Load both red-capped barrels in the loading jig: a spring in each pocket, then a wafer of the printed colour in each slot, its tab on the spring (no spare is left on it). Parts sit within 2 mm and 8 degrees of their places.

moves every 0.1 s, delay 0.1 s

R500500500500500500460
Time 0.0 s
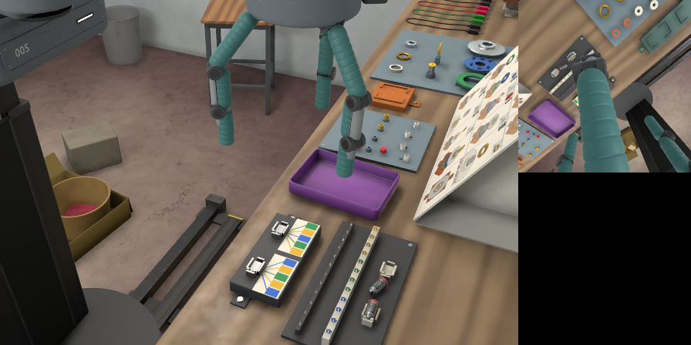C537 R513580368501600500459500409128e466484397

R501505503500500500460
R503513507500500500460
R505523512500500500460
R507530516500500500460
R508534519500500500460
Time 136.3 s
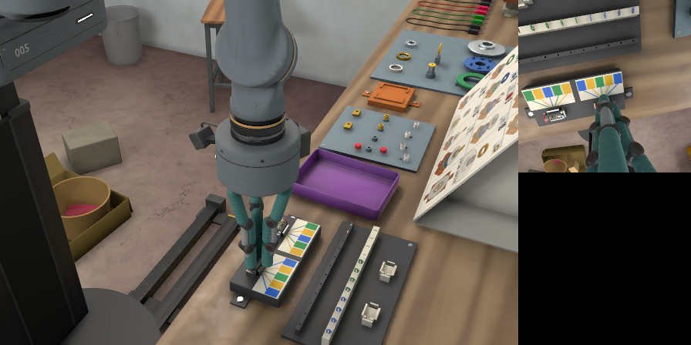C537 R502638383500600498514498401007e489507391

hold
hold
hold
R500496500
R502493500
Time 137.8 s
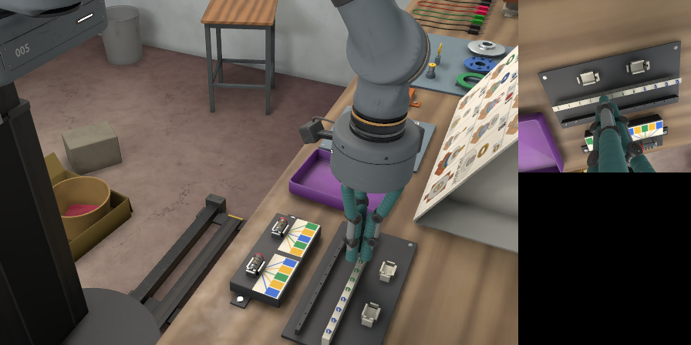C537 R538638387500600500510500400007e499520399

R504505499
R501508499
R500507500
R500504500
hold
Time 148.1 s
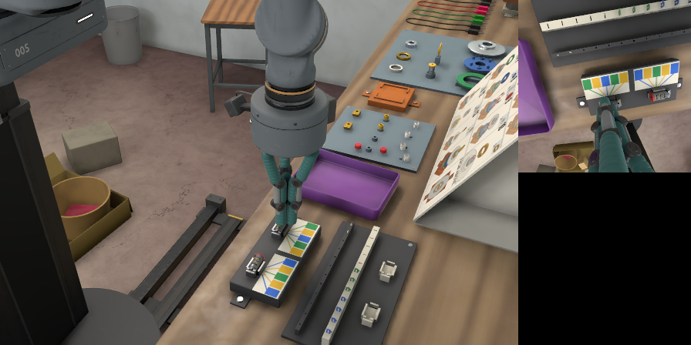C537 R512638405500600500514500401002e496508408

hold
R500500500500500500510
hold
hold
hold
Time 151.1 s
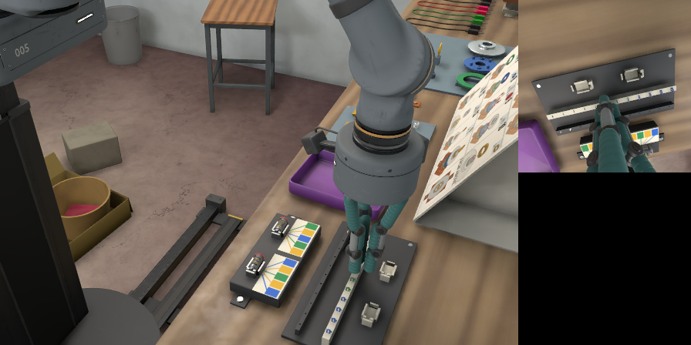C537 R538639383500600500510500400008e499522397

R500504500
R500502500
hold
hold
R500500500500500500492
hold
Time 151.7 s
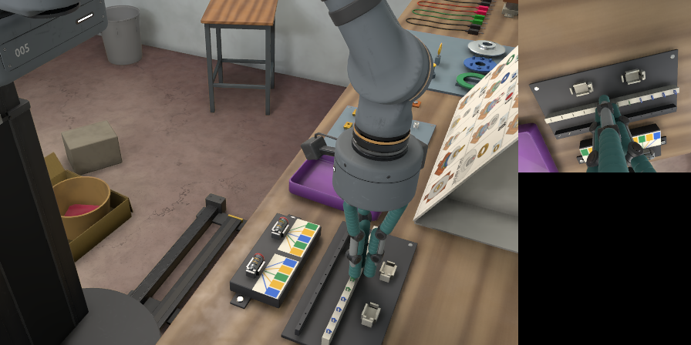C537 R538641382501600500509500400008e499524396

hold
hold
R500500500
hold
hold
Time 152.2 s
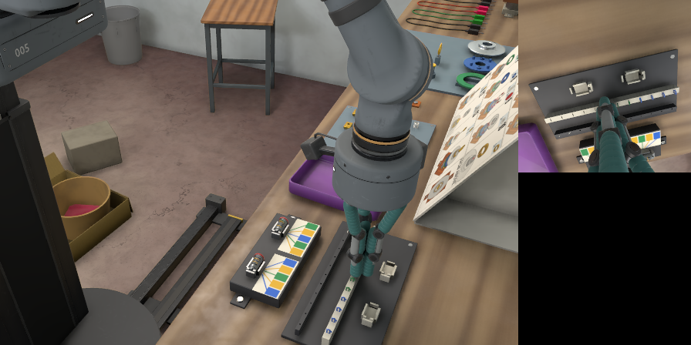C537 R538641382501600500509500400002e499524396

hold
hold
hold
R500493500
R499487501
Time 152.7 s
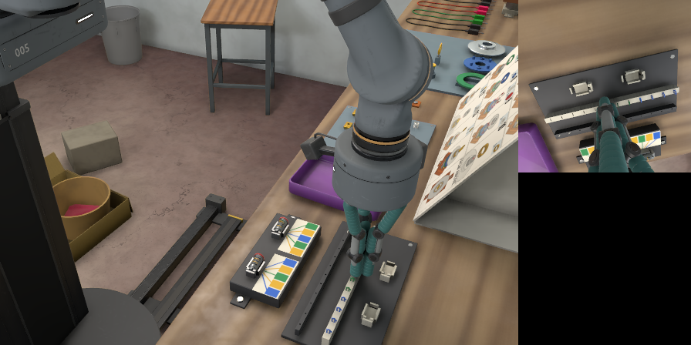C537 R538640382501600500509500400002e499524396

R491488507
R482492514
R473493522
R467494528500500501500
R463495530
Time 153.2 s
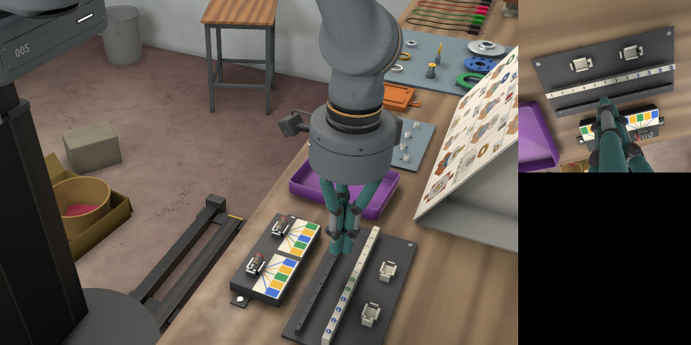C537 R529635389502600500509500400002e496514399

R464497530
R469499525
R475500520
R485500512
R493501506
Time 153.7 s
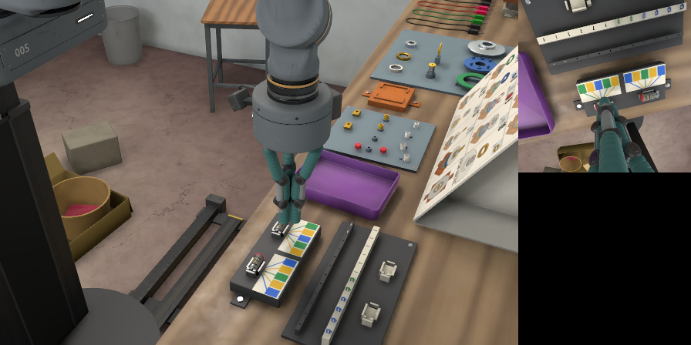C537 R512634402501600500510499400002e493505406

R498504502
R499506500
R500504500
R500502500
hold
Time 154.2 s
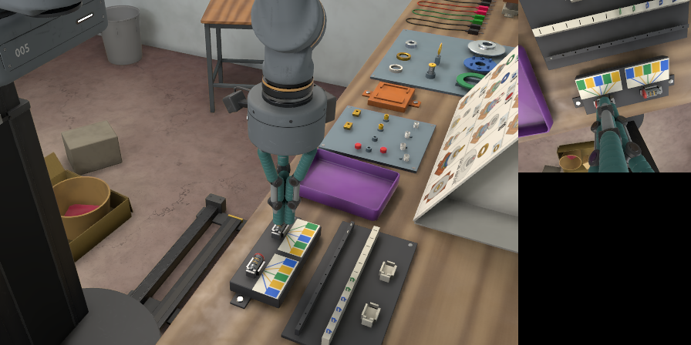C537 R511636403500600500509500400002e494506407

hold
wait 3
R500500500500501500500
R500500500500502500500
R500502500
R500504500500501500500
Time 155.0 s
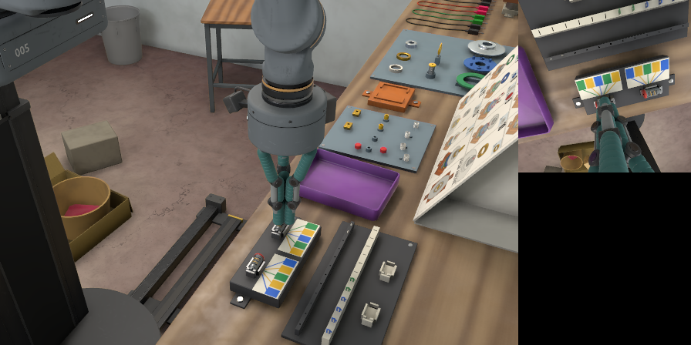C537 R511636403500600500508500400002e494506407

hold
hold
hold
R500500500
R500499500
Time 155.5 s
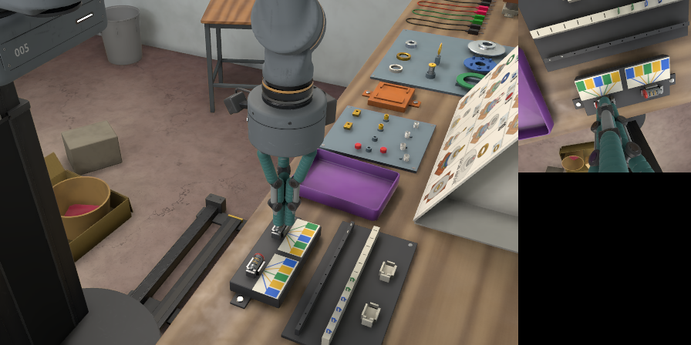C537 R511636403500600500507500400002e494506407

hold
hold
R500499500
hold
hold
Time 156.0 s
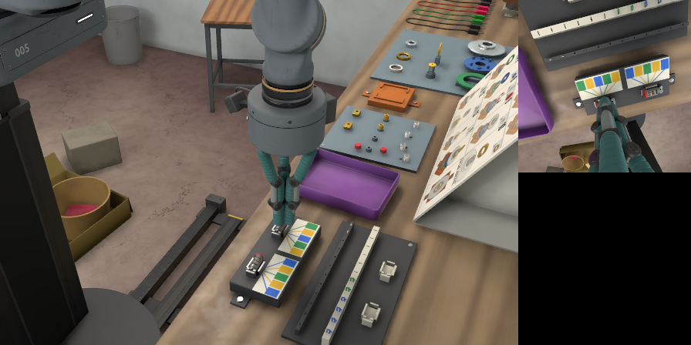C537 R511636403500600500507500400002e494506407

hold
R500500500500499500500
R500500500500497500500
R500502500
R500503500
hold
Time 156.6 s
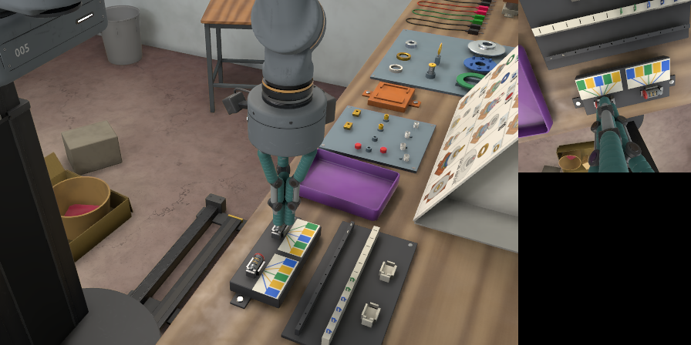C537 R511636403500600500510500400002e494506407

R500502500
hold
hold
R500500500
R500498500
hold
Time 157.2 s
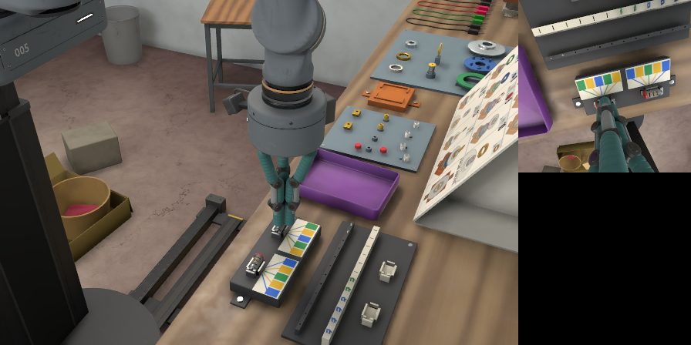C537 R511636403500600500510500400002e494506407

hold
hold
hold
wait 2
R500500500501500499500
hold
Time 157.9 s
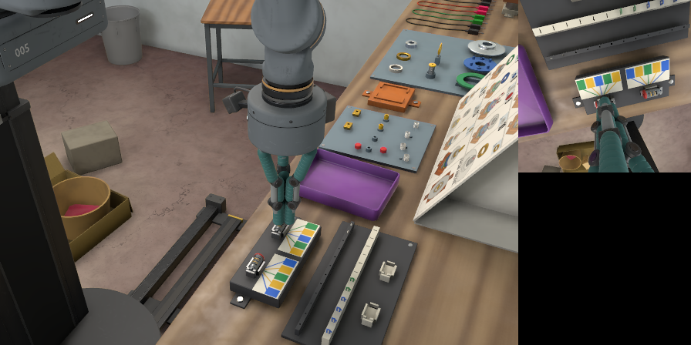C537 R511636403500600500510500400002e494506407

hold
hold
hold
hold
R500500500500502500500
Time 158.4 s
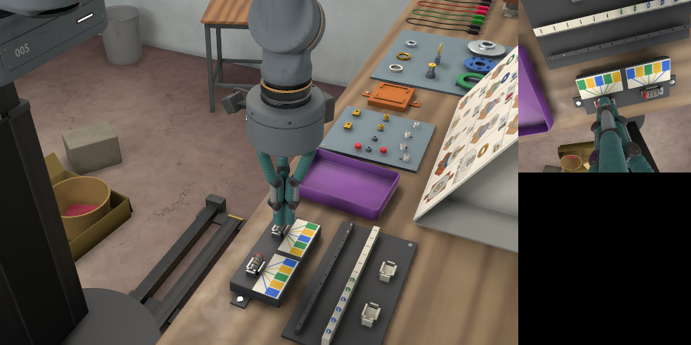C537 R511636403501600501510501400002e494506406

R500500500500504500500
R500502500
R500504500
hold
hold
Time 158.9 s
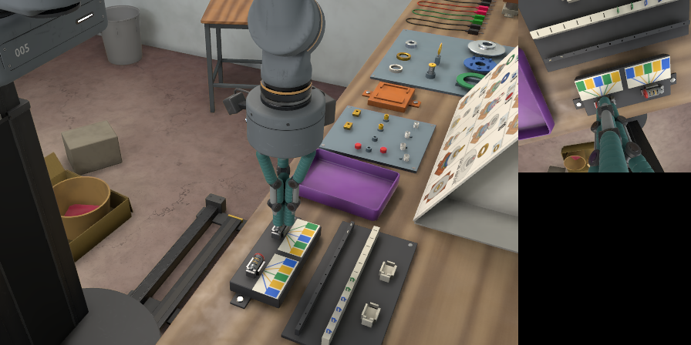C537 R511637403501600501506501400002e494506406

hold
hold
R499501501
R499502501
R499503500
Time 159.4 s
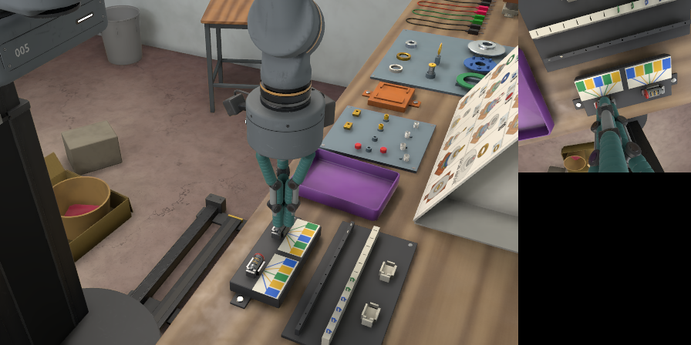C537 R511637403501600501506501400002e494507406

hold
hold
hold
R500500500500500500510
hold
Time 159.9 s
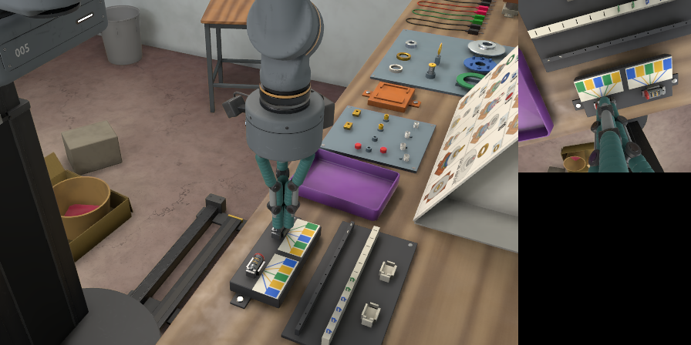C537 R511638403501600501506501400003e495507406

R500500500500500500504
hold
R500500500
hold
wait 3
R500496500
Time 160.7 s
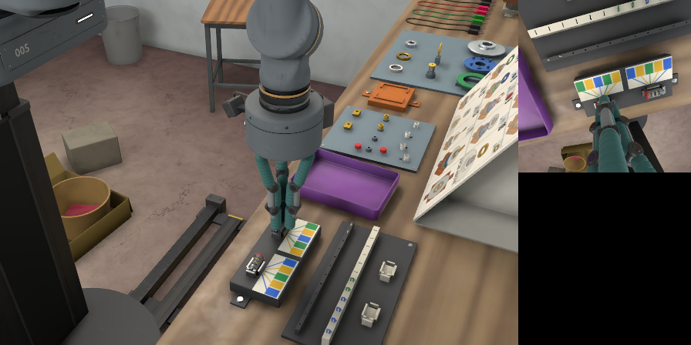C537 R511638403501600501506501400008e495507406

R501493499
R508494492
R516497483500499500500
R525500473500499501500
R531501466500499501500
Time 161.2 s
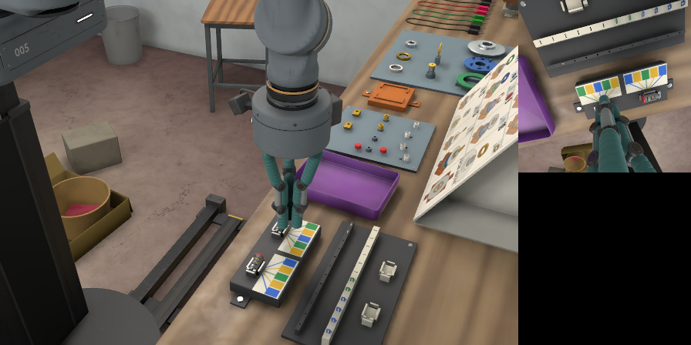C537 R514635399502600501507500400008e494506404

R534503464
R533504464499499499500
R529505470499498499500
R523505476
R515504486
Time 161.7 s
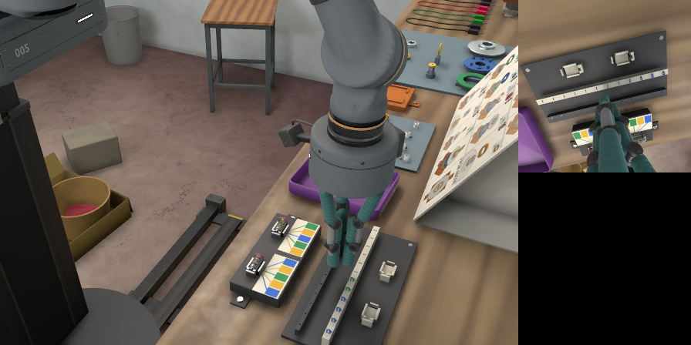C537 R531637382500600501509501400008e496518395

R507502493
R503504498
R501507499
R501507500
R500504500
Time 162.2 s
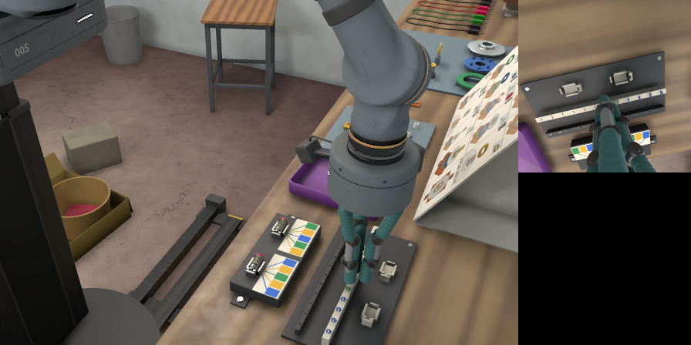C537 R536639378501600500510500400008e498523393

R500502500
hold
hold
hold
R500500500500500500492
hold
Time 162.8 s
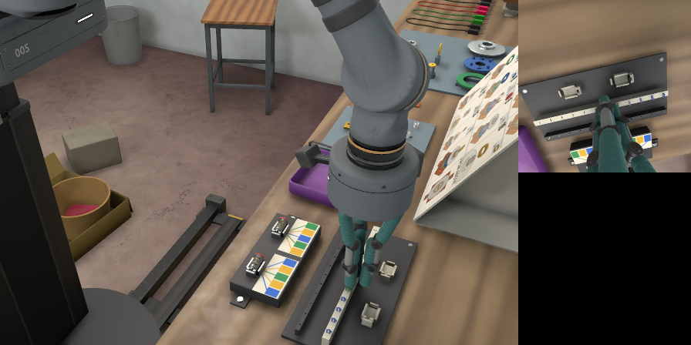C537 R536641378501600500510500400008e498524393

hold
R500500500
hold
hold
hold
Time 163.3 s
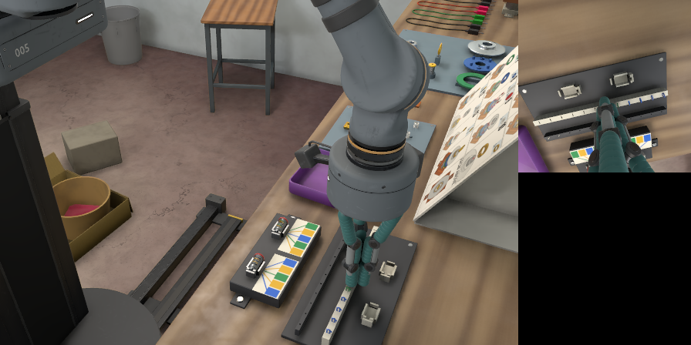C537 R536641378501600500510500400003e498524393

hold
hold
hold
R500493500
R498487500
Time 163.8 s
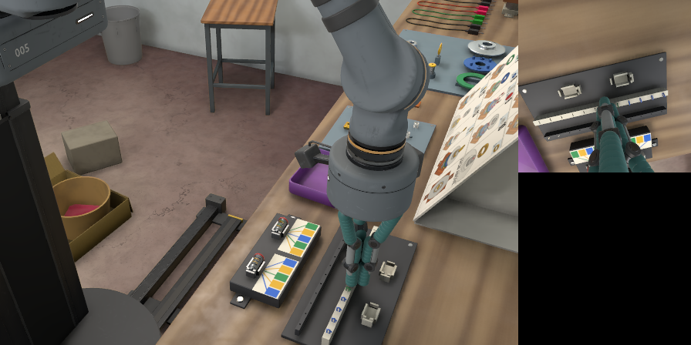C537 R536641378501600500510500400002e498524393

R489487502
R477492505
R466494507
R458494509
R454495510
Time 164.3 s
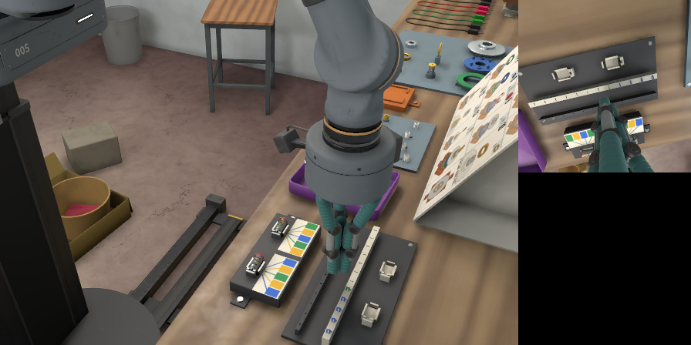C537 R527636379501600500510500400002e494514393

R454497510
R460499509
R469500507
R481501505
R491501503
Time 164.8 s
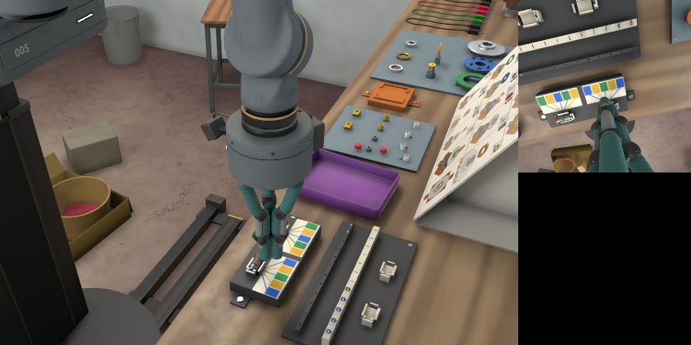C537 R504634383501600500510500400002e486504391

R497503501
R499505500
R500505499
hold
R500501500
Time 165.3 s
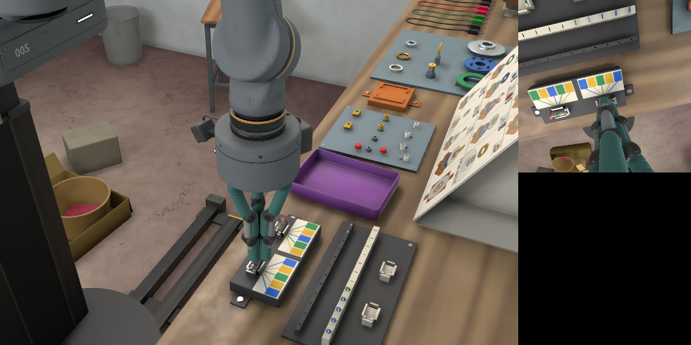C537 R503636384501600500510500400002e487506391

hold
hold
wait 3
R500500500501500499500
hold
hold
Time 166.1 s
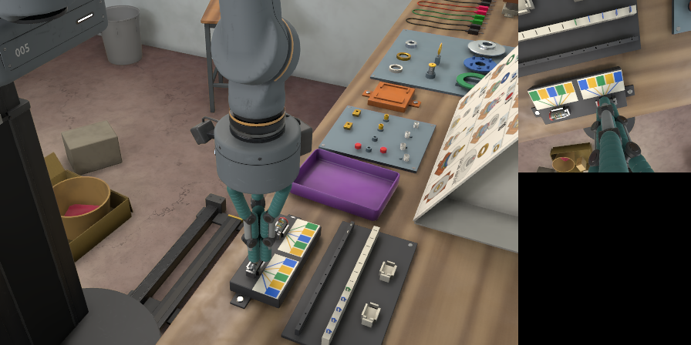C537 R503636384501600501510501400002e487506390

hold
hold
hold
hold
R500500500501500499500
hold
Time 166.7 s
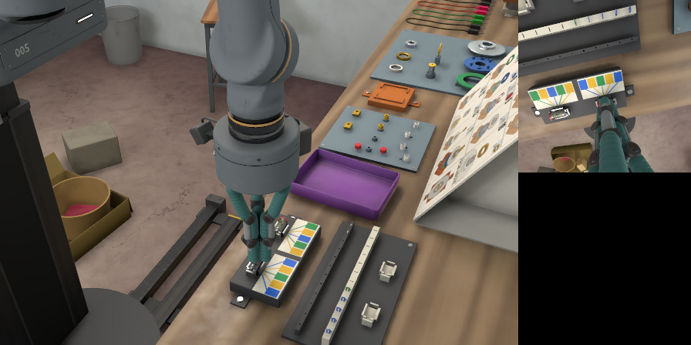C537 R503636384502600501510501400002e486506390

hold
hold
hold
hold
R500500500500499500500
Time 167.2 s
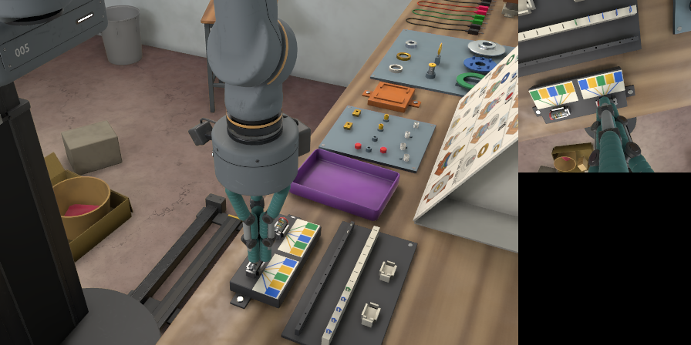C537 R503636384502600502510502400002e486506389

hold
R500502500500499500500
R500503500
hold
R500501500
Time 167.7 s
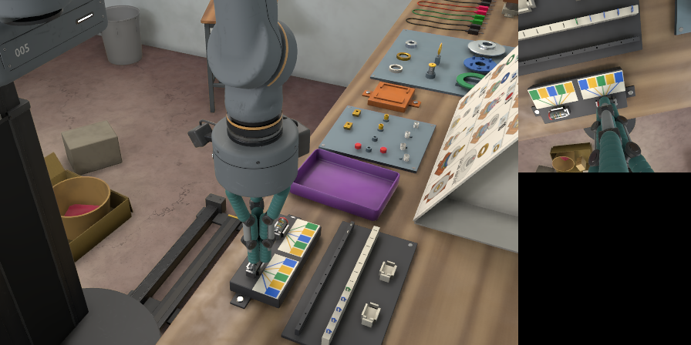C537 R503637384502600502511502401002e486506389

hold
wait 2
R500501500
R500502500
R500503500
hold
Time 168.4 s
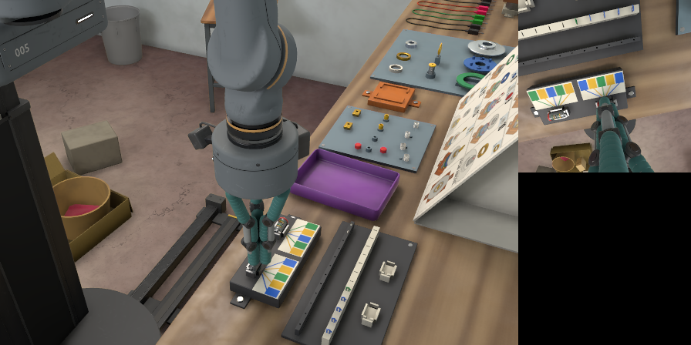C537 R503638384502600502511502401002e486507389

hold
hold
hold
hold
R500500500500500500510
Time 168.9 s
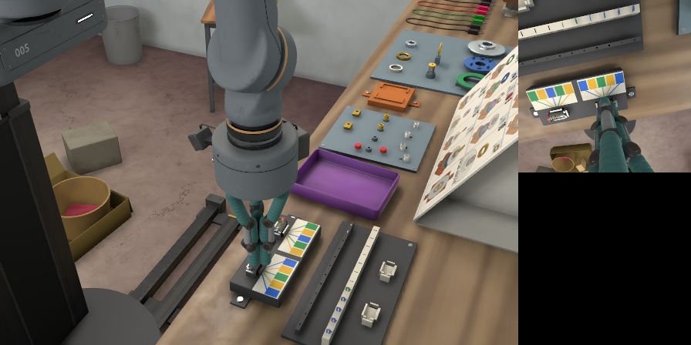C537 R503638384502600502511502401002e487507389

hold
R500500500500500500504
hold
hold
hold
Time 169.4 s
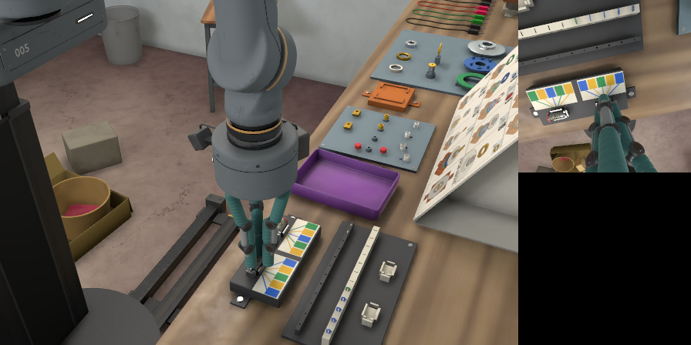C537 R503638384502600502511502401008e487507389

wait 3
R500496500
R501493499
R507494491
R515497481
R524499470499501501500
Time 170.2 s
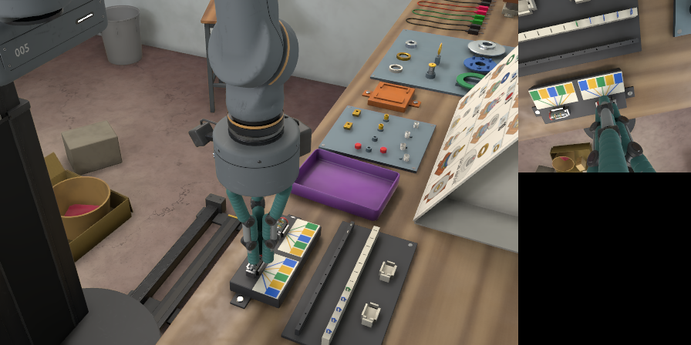C537 R504636382503600502511501401007e486506389

R529501463
R531503460
R531504460499500500500
R527505465
R522505474499501500500
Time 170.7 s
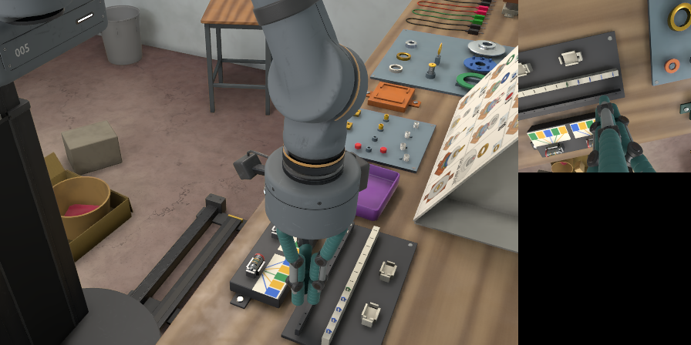C537 R519636364501600501510501401007e488516381

R514503484
R507502492
R503504497
R501507499
R501507500
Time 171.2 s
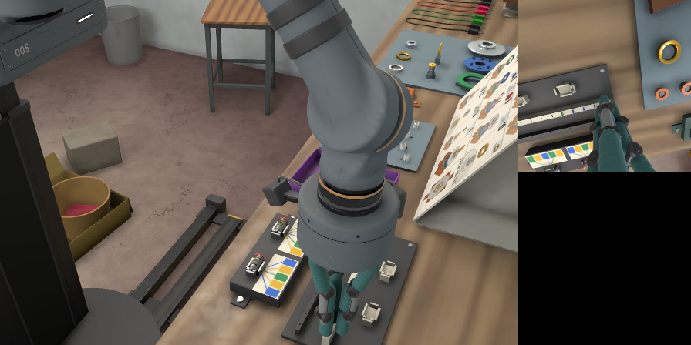C537 R526639356500600501510501400007e490524378

R501504500499500500500
R500502500
hold
hold
hold
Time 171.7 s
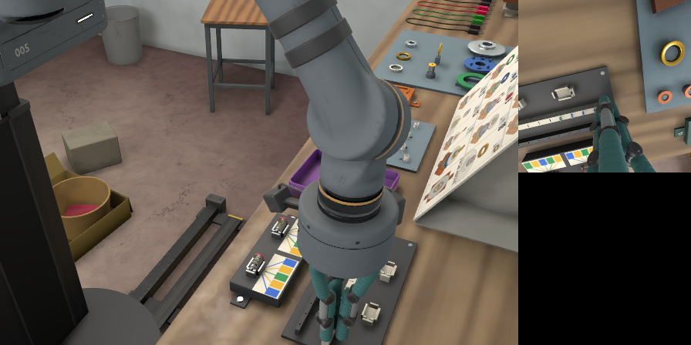C537 R526641356500600500510500400007e490525379

R500500500500500500493
hold
hold
hold
hold
hold
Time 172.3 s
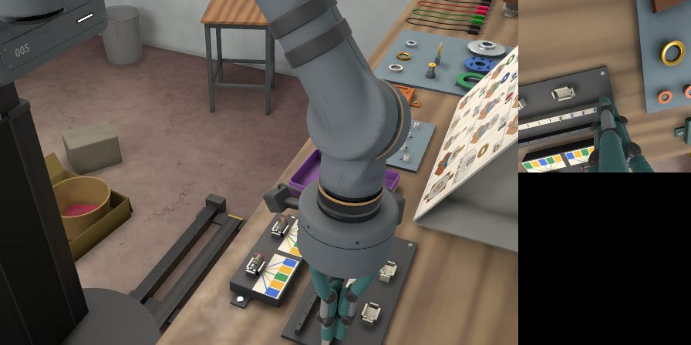C537 R526641356500600500510500400003e490525379

hold
hold
hold
hold
R500493500
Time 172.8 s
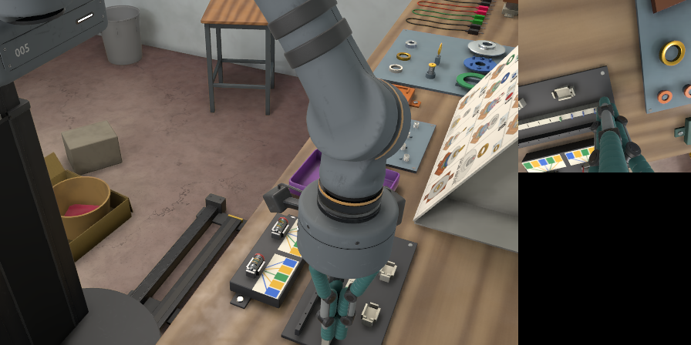C537 R526641356500600500510500400002e490525378

R499487501
R492487509
R484492519
R476493528
R470494535
